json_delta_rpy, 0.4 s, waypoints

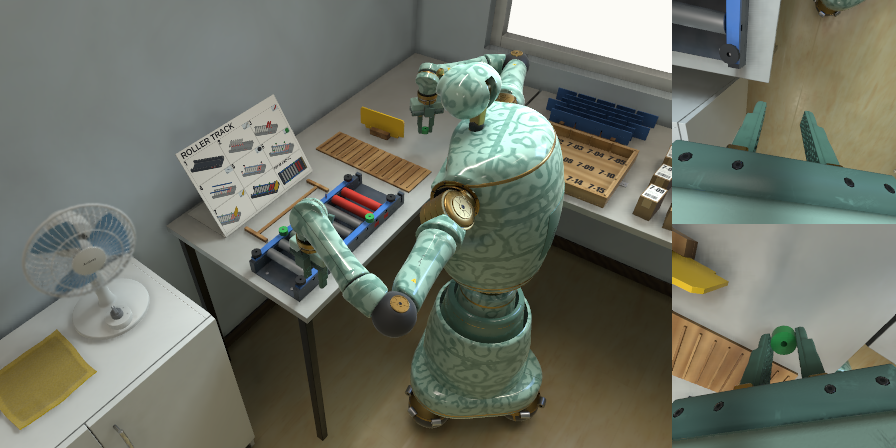R 372 -401 895, 0 -1 -100, -84 -54 0, 27. L 360 439 974, 1 0 -100, -97 25 -1, 41. Base. Camera -135 1190 1998, 36 -63 -69, -89 -45 -5

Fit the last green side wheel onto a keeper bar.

{"right": {"position": {"x": 58.3, "y": 156.3, "z": 4.0}, "rotation": {"roll": 0.3, "pitch": 0.0, "yaw": 0.1}, "grip": 0.00}, "left": {"position": {"x": 0.3, "y": 0.3, "z": -0.3}, "rotation": {"roll": -0.1, "pitch": 0.0, "yaw": 0.0}}, "base": {"forward": 0.0, "left": 0.1, "turn_left": 0.0}}
